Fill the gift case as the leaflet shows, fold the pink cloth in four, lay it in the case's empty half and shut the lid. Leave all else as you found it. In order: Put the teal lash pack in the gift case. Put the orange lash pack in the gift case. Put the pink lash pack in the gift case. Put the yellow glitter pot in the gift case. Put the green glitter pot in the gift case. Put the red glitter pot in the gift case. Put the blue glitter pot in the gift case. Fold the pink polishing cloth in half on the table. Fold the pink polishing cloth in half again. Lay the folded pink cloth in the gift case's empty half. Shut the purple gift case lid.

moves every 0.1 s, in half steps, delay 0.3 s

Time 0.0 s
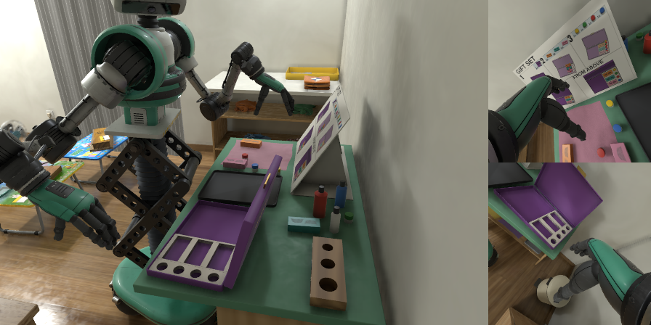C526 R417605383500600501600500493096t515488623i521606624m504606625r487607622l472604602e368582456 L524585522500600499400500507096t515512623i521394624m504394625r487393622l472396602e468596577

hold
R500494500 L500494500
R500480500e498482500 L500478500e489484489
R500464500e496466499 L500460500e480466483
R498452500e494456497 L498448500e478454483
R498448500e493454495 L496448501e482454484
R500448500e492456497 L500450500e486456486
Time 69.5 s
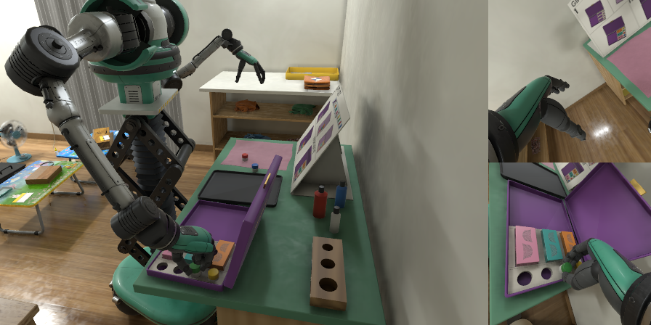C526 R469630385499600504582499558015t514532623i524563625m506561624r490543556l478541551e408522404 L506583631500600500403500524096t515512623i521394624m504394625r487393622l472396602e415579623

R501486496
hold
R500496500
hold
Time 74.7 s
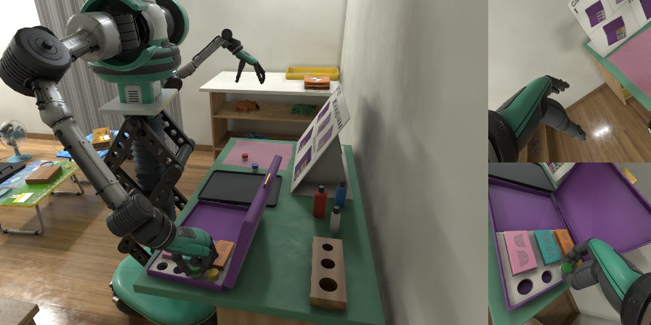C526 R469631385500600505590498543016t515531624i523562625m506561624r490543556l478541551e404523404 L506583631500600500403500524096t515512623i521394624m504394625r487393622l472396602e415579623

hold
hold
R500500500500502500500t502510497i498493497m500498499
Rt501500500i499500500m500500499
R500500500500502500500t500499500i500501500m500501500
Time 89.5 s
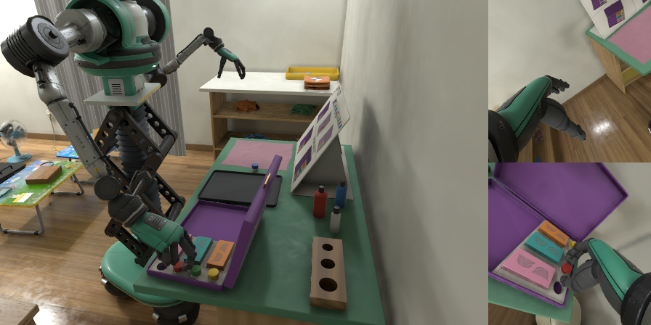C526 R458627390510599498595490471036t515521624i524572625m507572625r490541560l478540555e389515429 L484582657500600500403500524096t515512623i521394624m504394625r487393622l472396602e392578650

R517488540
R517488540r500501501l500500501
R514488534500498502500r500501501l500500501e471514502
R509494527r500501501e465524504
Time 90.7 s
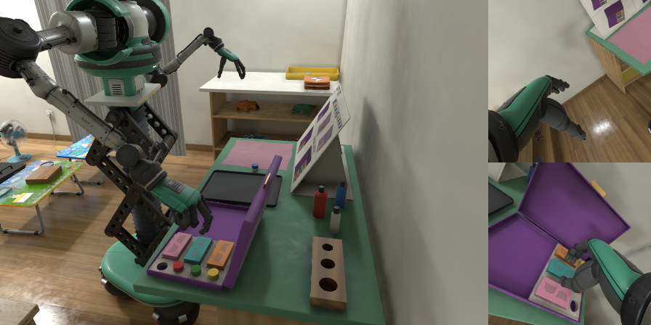C526 R466620409510599497595490472035t515522624i524572625m507572625r490540566l479539559e376520432 L484582657500600500403500524096t515512623i521394624m504394625r487393622l472396602e393579650

R509500521e506500499
R510498519e502504500
R516498536500498500500e502508500
R531496577e512508498
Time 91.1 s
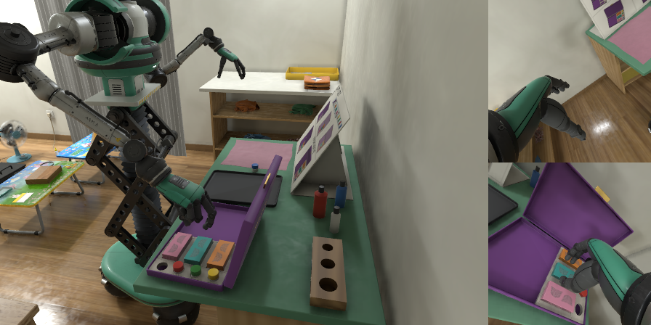C526 R468619413510599498595490472035t515522624i524572625m507572625r490540566l479539559e376521432 L483582657500600500403500524096t515512623i521394624m504394625r487393622l472396602e392578650

R547494609e533504492
R553494620e562492486
R553496624500498500500e580486486
R550500625e592492492
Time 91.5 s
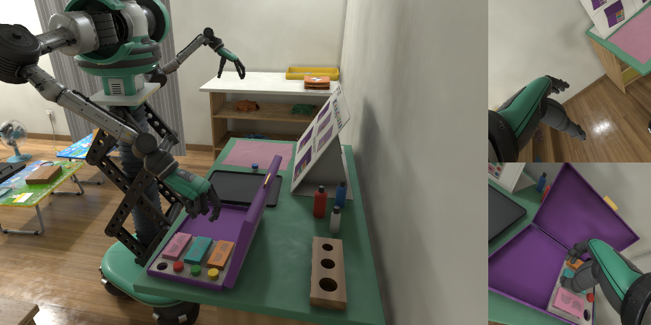C526 R473619425510599498596490473035t515522624i524572625m507572625r490540566l479539559e379522431 L483583657500600500403500524096t515512623i521394624m504394625r487393622l472396602e392578650

R551500623e597502500
R548504625e600516507
R546506627502498500500
R548506625
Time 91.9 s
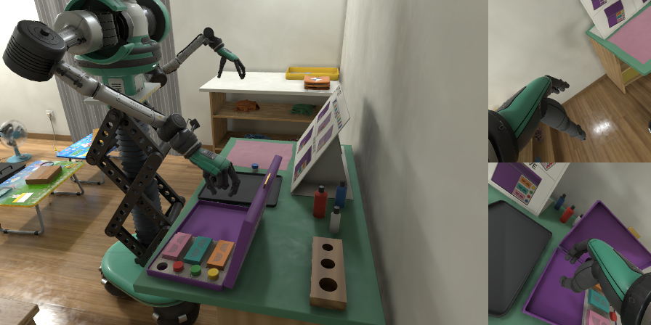C526 R484618452510599497596490474035t515522624i524572625m507572625r490540566l479539559e398521430 L484582657500600500403500524096t515512623i521394624m504394625r487393622l472396602e392578650

R549508623500498500500
R547508623e614526551
R545508623500498500500
R545508621
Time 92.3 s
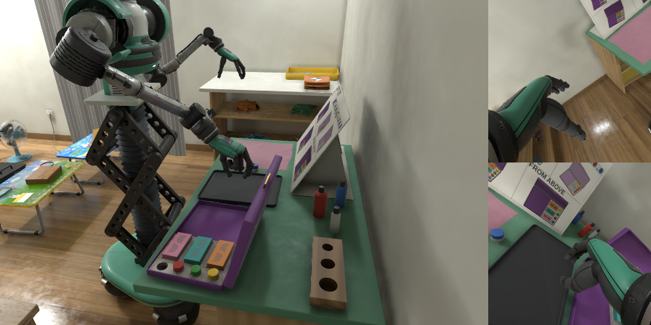C526 R495620479510599498596490474035t515522624i524572625m507572625r490540566l479539559e421527435 L483582657500600500403500524096t515512623i521394624m504394625r487393622l472396602e392578650

R539514606500498500500
R527522572e555524555
R515526540
R506514515
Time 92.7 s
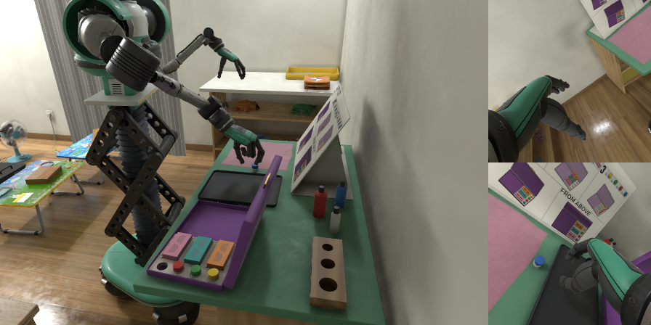C526 R504622506510599498596490475035t515522624i524572625m507572625r490540566l479539559e442534449 L484583657500600500403500524096t515512623i521394624m504394625r487393622l472396602e392578650

R500504502500500500500
hold
hold
hold
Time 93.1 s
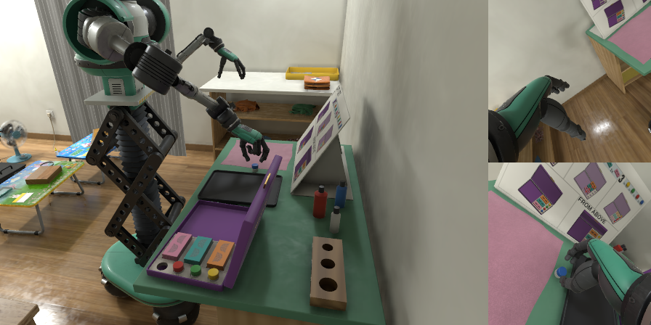C526 R507626513510599498596490476035t515522624i524572625m507572625r490540566l479539559e446536455 L484583657500600500403500524096t515512623i521394624m504394625r487393622l472396602e392578650

R501520496
R501538494
R499534496
R498518500
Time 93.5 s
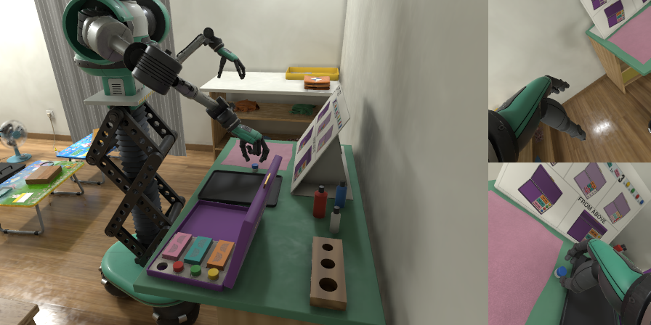C526 R507627513510599498597490476035t515522624i524572625m507572625r490540566l479539559e446537455 L483583657500600500403500524096t515512623i521394624m504394625r487393622l472396602e392578650

R500508500
hold
hold
hold
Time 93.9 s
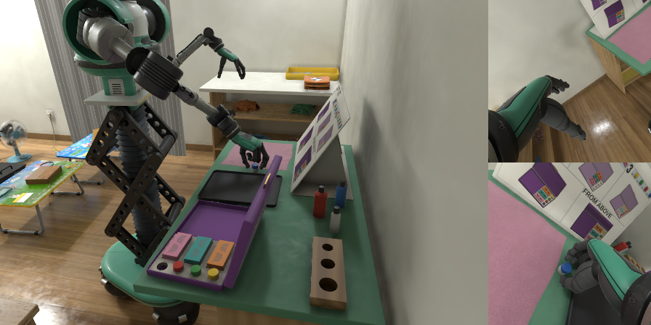C526 R507633512510599498597490476035t515522624i524572625m507572625r490540566l479539559e446540456 L483583657500600500403500524096t515512623i521394624m504394625r487393622l472396602e392578650

Rt500505500i500495500m500495500
R500498500t500511500i500489500m500489500
Rt500509500i500491500m500492500
Rt500506498i499497499m500498499r500500499
Rt501513496i499494498m499496498r500500497l500501498
R500500500t502521493i498490497m499492497l501500497
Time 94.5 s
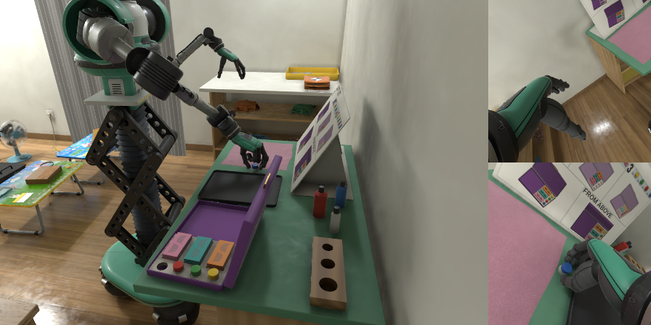C526 R507633512510599498597490476021t515529624i524565626m507564625r490540566l479539559e446540456 L483583657500600500403500524096t515512623i521394624m504394625r487393622l472396602e392578650

R499484496i498489497m499491497r500500497l501501497
R497456490t502516495r500500497l501501498e494472481
R493440463t502512496i499491497m500494498r500500497l500500498e477458461
R482444419498504500500t502514496r500500497l500500498e447456439
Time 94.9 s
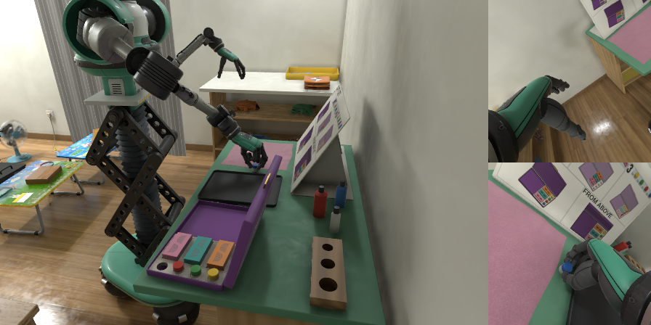C526 R507632512510599498597490476016t515532623i524564625m506563624r490540563l479539557e445539455 L483583657500600500403500524096t515512623i521394624m504394625r487393622l472396602e392578650

R475456384500508500500t502516495i499490497m500494498r500500497l500500498e423456428
R472468369500508500500t502519494i498489497m500493497l500501498e410460432
R471474367500508500500t502520493m500492497r500501498l500501498e403464441
R468476369500508502500t502520493i498487496m500491497l500501498
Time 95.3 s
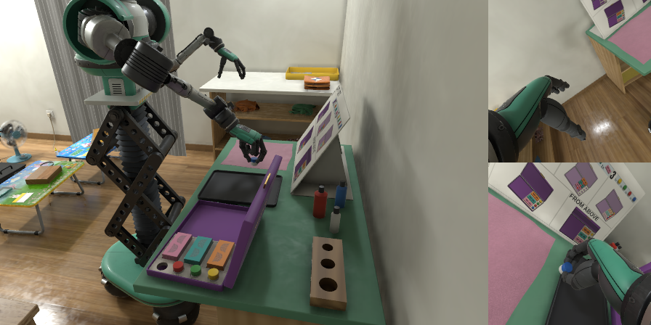C526 R505621500510599497596489474016t515532624i524564625m506562624r490540560l479540554e435530443 L484583657500600500403500524096t515512623i521394624m504394625r487393622l472396602e392578650

R466480371500508502500t502518494i499488496m500492497
R460484370500508500500t502520493i498487496r499501499l500501499
R450490373500512500500m500492496
R442496374500522500500r500501499
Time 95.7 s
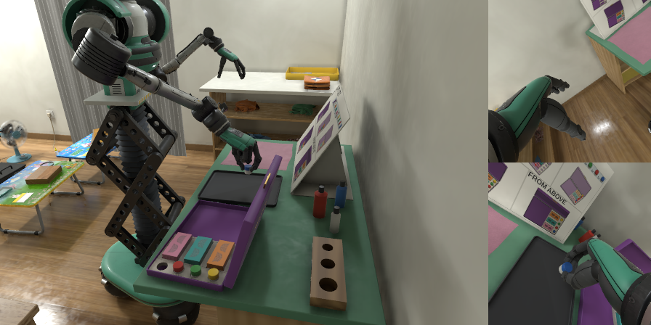C526 R498615471509600497594490468015t515532624i524564625m506562625r490541557l478541552e413523432 L483583657500600500403500524096t515512623i521394624m504394625r487393622l472396602e392578650

R437500377498530500500r500502499
R432504382498536500500t501514496i499491497m500495498
R426508388500538500500
R419512391500540500500e440494508
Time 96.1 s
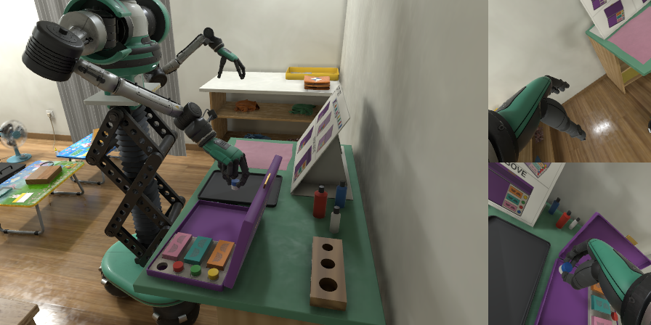C526 R487614444509599496589490456015t515532624i523563625m506562624r490542556l478542551e393520429 L483582657500600500403500524096t515512623i521394624m504394625r487393622l472396602e392578650

R417516393500540500500e444498509 Le504504502
R415518394500538500500e455498508
R416518397500538500500e465494506
R416520401500538502500e475496505
